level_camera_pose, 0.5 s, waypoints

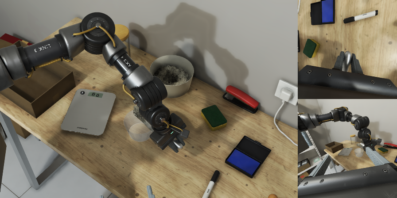R -70 914 486, -20 7 98, 98 -4 20, 110. L 84 1118 782, 39 92 5, -71 33 -62, 22. Camera 2080, -1 75 67, 100 1 0
R482728371480507598598496520110 L521779446539592505429533438022

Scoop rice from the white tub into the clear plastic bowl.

L522776448544589491435525428000
